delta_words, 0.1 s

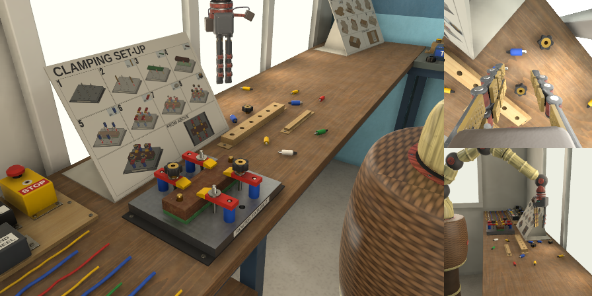R -2 324 1043, 0 100 -1, -20 1 98, 40. Base. Camera 460, 0 49 87, 100 1 0

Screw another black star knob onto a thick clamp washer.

R left 35 down 23 away 41 tipaway 1 ccw 10 B500500500
